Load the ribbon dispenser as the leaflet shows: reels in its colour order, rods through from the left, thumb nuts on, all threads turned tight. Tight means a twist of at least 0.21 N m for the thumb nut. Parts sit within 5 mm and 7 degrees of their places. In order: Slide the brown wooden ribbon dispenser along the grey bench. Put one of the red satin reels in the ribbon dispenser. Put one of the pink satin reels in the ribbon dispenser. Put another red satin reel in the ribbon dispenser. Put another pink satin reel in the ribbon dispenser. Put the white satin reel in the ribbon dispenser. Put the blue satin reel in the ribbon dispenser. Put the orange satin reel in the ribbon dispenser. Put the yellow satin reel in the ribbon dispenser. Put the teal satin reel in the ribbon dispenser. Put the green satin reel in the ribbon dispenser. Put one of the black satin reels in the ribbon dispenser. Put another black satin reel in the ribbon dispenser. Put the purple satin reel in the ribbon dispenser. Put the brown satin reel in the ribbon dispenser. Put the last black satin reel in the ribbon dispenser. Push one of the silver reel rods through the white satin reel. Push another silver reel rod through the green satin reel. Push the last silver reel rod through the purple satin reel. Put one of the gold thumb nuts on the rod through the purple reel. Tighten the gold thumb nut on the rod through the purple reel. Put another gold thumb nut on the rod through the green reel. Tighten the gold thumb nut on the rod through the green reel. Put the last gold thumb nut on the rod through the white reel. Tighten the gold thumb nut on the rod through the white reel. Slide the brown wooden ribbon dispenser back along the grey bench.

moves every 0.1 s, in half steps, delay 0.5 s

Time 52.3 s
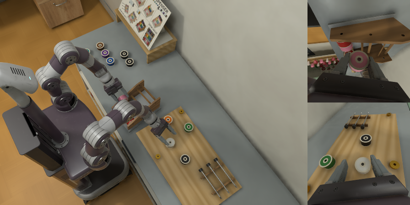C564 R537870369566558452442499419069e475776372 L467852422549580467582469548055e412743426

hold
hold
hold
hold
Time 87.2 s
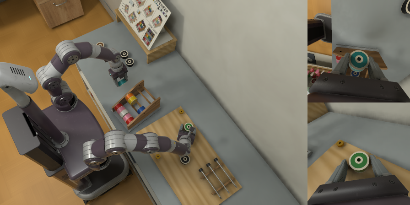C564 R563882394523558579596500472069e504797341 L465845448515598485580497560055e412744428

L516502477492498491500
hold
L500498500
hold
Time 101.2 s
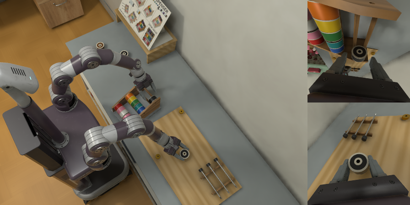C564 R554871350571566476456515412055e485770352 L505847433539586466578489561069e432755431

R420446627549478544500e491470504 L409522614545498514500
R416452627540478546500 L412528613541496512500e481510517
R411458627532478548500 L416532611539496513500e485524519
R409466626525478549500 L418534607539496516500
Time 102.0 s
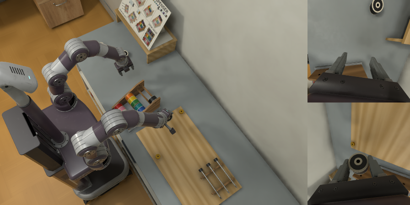C564 R527846399526584547447553434055e469748348 L467850477510597522586480548069e420747434

R430506605488510541500 L422536603542510531500
R447508580488510530500 L425534598543516534500
R466508552491508520500 L432530590538518534500
R482502524496506511500 L449520568528516528500
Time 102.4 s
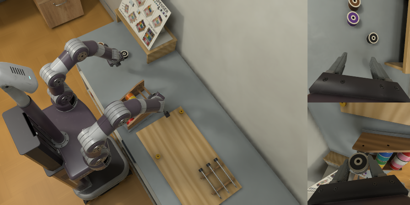C564 R508840424491582556437540433055e472748358 L450858499498589546588480544069e418755440

L466512543520512518500
L482506520513506510500
hold
hold
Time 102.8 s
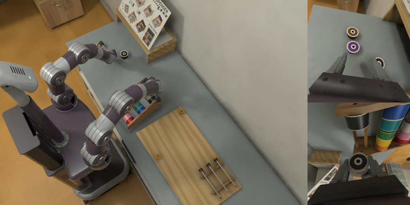C564 R493841445471582549427514434055e474753373 L433866520484571568594490533069e416771446

hold
hold
hold
L501496498
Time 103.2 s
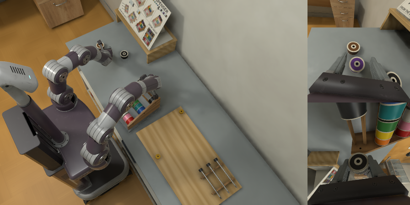C564 R491842448468582548424509435055e474755375 L425870531480558579597500524069e414780451

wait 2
L499498497
hold
R499500497 L499500497
R499506497 L498510499
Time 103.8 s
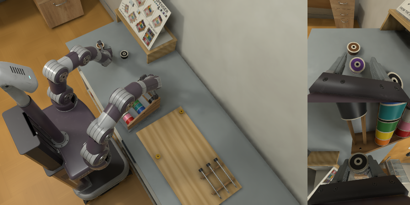C564 R491842448468582548424509435055e474755375 L425870531480557580597500524069e414781451

R497514498499500502500 L500524500
R495530497496500502500 L500540500
R495544497 L501548498
R497554498 L499542497
R498554499 L499532497
R498546499 L499516497
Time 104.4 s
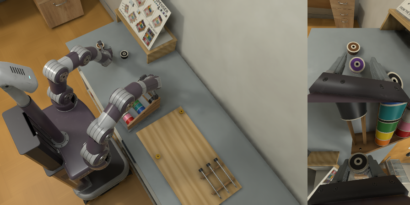C564 R491843448468582548424509435055e475755375 L425871531480557580597500524069e415782451

R496534500
R496518500
R496508500
hold
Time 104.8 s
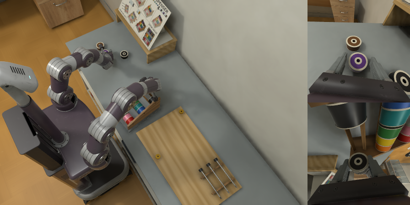C564 R490851448467582546424506435055e477760378 L425880531480557579597500524069e416789453

hold
hold
R499498497500500500510 L499496497500500500477
R498498499500500500509
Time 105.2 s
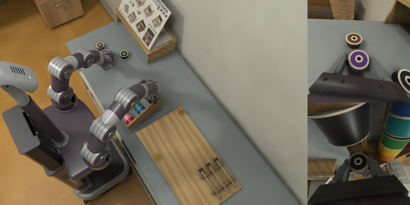C564 R490859449467582547424507435055e478764381 L425883531480557580597500524069e417791454

hold
hold
R500490496 L498492499
R501478494 L498482499
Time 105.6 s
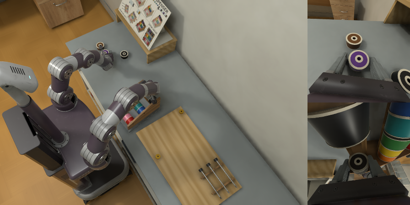C564 R490860449467582547424507435057e478765381 L425883531480557580597500524068e417791454

R506460485502500497500 L501472494497498498500
R514442471502500492500 L508464486489494496500
R530436448504500481474 L514466476477484492500
R551444423506502469500 L521478464465476485500
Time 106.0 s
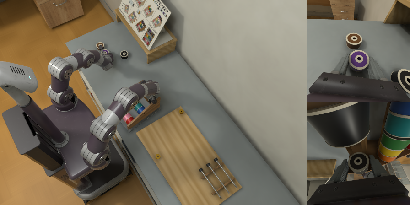C564 R489860449467582547424506435064e478765381 L425882531480557580597500524055e417791454

R569456404509502457500 L531490453457470478500
R579468391507504451500 L537494447453464473500
R585480385504508449500 L541496445451462472500
R589488381498512448500 L544496444452460470500
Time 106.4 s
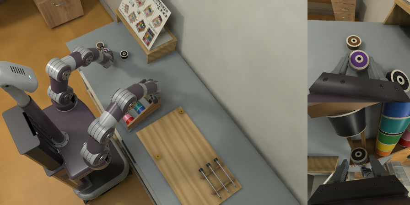C564 R492850445471583548424511436062e476759377 L426877530479562576596499527055e416785453

R592500380490514448500 L545492443454454467500
R594516381483518453500 L547488442456450463500
R593532383476522458500 L554482441460444461500
R592546384467526465500 L560476440461438459500
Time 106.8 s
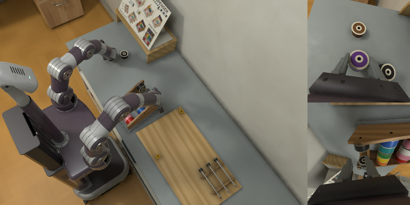C564 R507842426498584555430538439038e471748362 L433875521478584549587494549055e420774456

R588558387460528473500 L563470439467432458500
R584566389455530479500 L565464443471428458500
R581568387455530486500 L566458446477424459500
R576566384457530491500 L565452447483420461500
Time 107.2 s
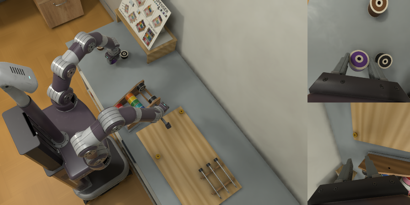C564 R527844403532581548441557443038e466747349 L443873509490598515564494576055e422767460

R571558380460526498500 L561450450491418463500
R567546375466522503500 L558446455497416466500
R564532373473520507500 L554444457503414471500
R562520372480516511500 L552444458508414474500
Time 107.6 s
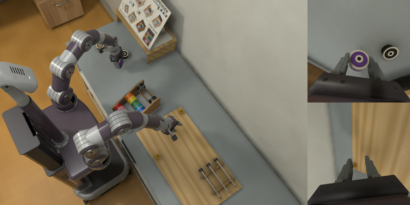C564 R546856380554583517440552439038e473754349 L457867498518598497519500598055e420762459

R555510377488512514500 L548446461510416478500
R546500388495510513500 L544448463513418482500
R542494399499508513500 L540452463515418486500
R539490405502506513500 L536458458518418489500
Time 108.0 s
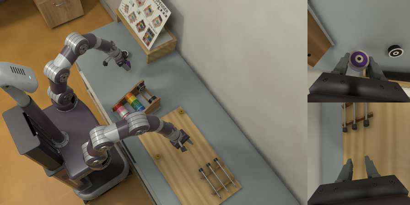C564 R562867356554583487430536438038e491761351 L470857488541590511461506592055e417754448

R534486409504504514500 L531462451517418491500
R532482412506502513500 L529468441514416492500
R529484425506502510500 L530478432508416493500
R523486444505502507500 L532490419503418495500
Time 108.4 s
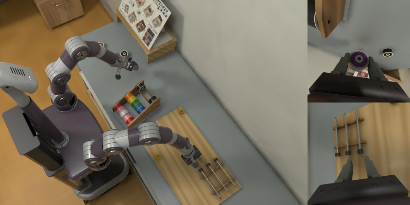C564 R574869333544587477422525442038e504764342 L480845480537582544416510553055e421744434

R513490466 L533502411498424496500
R504492486501500503500 L533512403489432498500
L529518410484446500500
L521518431483466502500
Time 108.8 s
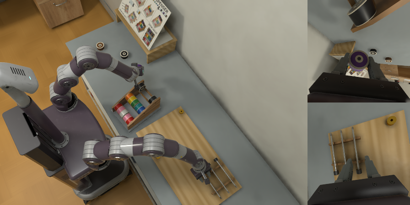C564 R582867314536591479419519445038e509767330 L487838469508575566401514496055e434744422

R497498501 L512514459486482501500
L506506482
L501502498498498499500
hold
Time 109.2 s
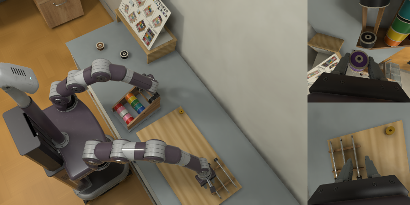C564 R585865308532593481418517446038e510770325 L495839450475578558417513446055e448756414

hold
hold
hold
L497500505
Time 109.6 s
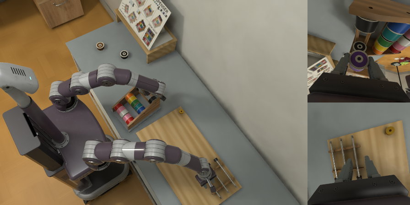C564 R585865308532593481418517446038e510771325 L497841442468582548424508435055e454763412

R496498502
hold
hold
hold
L499504502
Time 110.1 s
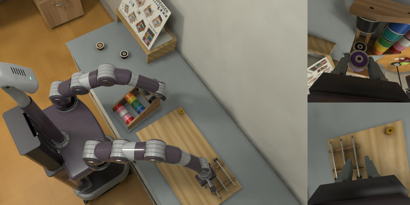C564 R585865308532593481418517446038e510771325 L497841442468581548424508435055e454764412

L499512502
L499528502501500498500
L500544500
L497554501
L497556501
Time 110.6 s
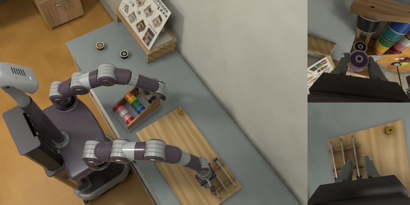C564 R585866308532593481418517446038e510771325 L497842442468581548424508435055e454764412

L494544503
L492528507
R496496500 L492514507
L492508507
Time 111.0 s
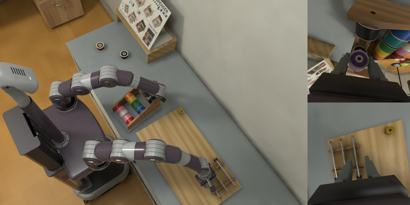C564 R585866308532593481418517446038e510771325 L498849443468581549424509435055e456767412

L495502504
hold
hold
hold
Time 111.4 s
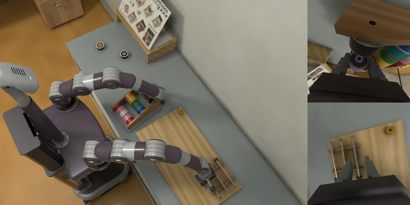C564 R585866308532593481418517446038e510771325 L497858443468581549424509435055e458771413

hold
L497498498
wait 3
L497498501500500500510
L497498501500500500509
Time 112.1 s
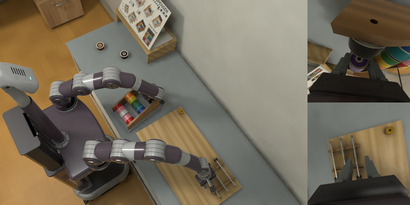C564 R585865308532593481418517446038e510770325 L497858444468581549424509435055e458771413

hold
hold
L497492501
L497480498
L494464499501500498500
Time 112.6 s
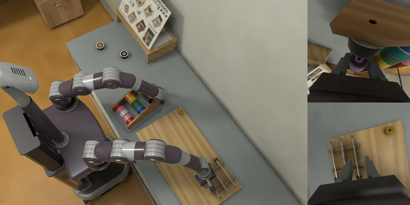C564 R585865308532593481418517446038e510770325 L497858444468581549424509435056e458771413

L489446503503498495500
L472440521506494490505
L448444546510488483500
L427456571512482475500
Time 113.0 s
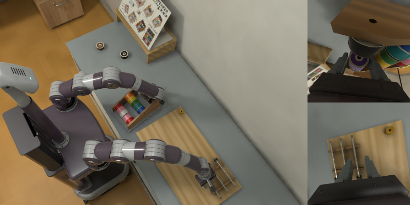C564 R585865308532593481418517446038e510770325 L497857444468581549424509435064e458771413

L412466588513478469500
L404478595510478467500
L401492596505476464500
L403506592500472463500
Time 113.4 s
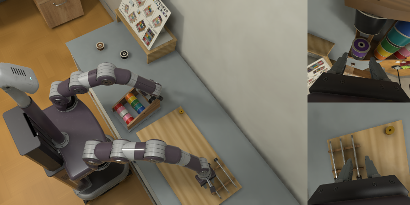C564 R585866308532593481418517446038e510770325 L493847446471581551427515434069e453763413

L404520590494470462500
L407532590490468462500
L410540589486466460500
L415548587484464459500
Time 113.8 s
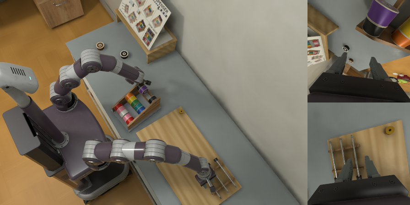C564 R585865308532593481418517446038e510771325 L475841464482582554443536426069e438748421

L420552588483464458500
L423554590484462456500
L428554593487462454500
L432552595488462452500
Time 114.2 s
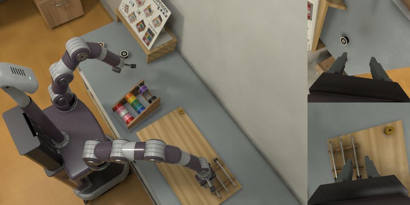C564 R585865308532593481418517446038e511771325 L455846483495588547473544415069e423741431

L436546599490460448500
L443538608497462445500
L448530615503464439500
L453522618506466437500
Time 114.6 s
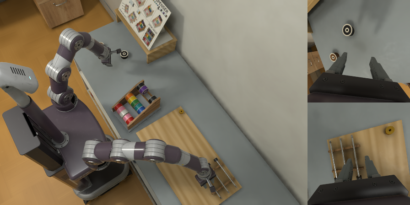C564 R585865308532593481418517446038e511771325 L439858501512592538509537408069e413745446

L458512614510468439500
L463506596510474446500
L473500572510480459500
L482498543508488474500
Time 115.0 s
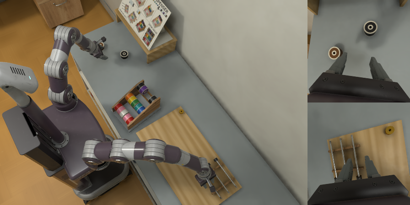C564 R585865308532593481418517446038e511771325 L426867522535585540545522414069e400757462

hold
hold
hold
hold
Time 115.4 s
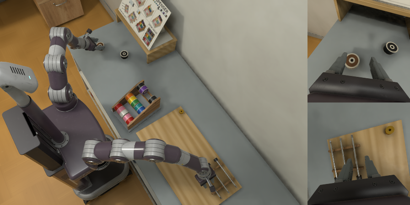C564 R585865308532593480418517446038e511771325 L417870543556563553566503425069e386773475

hold
L500498500
L502500501
hold
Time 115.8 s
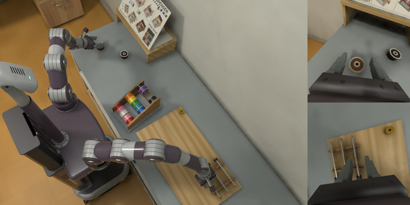C564 R585865308532593481418517446038e511771325 L416870547559558557569500428069e383778478

hold
hold
L499510497
L499524497
L498540499
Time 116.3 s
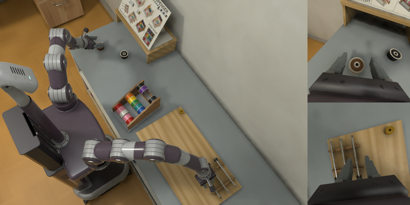C564 R585865308532593481418517446038e511771325 L416870547559558557569500428069e384778478

L497546501
L498544499
L498532499
L498516499
L498504496
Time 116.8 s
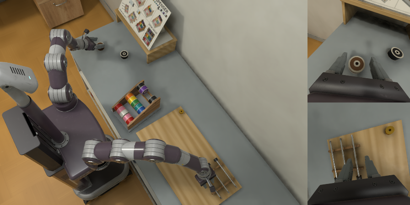C564 R585865308532593481418517446038e511771325 L416874547559558557569500428069e384780478

hold
L498498499
L500498500500500500477
hold
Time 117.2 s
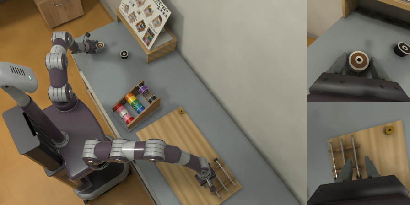C564 R585865308532593481418517446038e511771325 L416882547559558557569500428069e383788481

hold
L498498499
L498496499
L498488499
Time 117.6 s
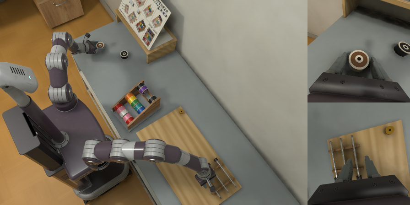C564 R585865308532593481418517446038e510771325 L416882547559558557569500428069e383789481

L499476497502502501500
L510460487505510503500
L523450472511522509500
L541450449521540516500
L556456431530556524500
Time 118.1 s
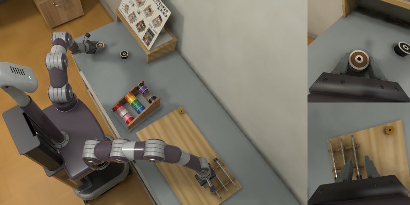C564 R585865308532593480418517446038e511771325 L416882547559558557569500428055e383789481

L566460418538566526500
L570462411541570526500
L571462409542572524500
Re500500500 L568462410544574523500e530458471
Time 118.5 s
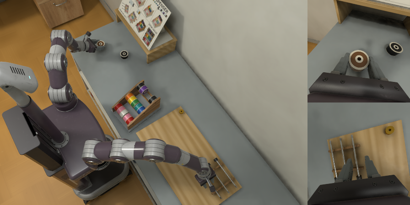C564 R585865308532593480418517446038e510771325 L419874543562557554561508421055e384782478

L565460411545574521500
L562458411547574518500
L560458412548574516500
L559456414549576515500
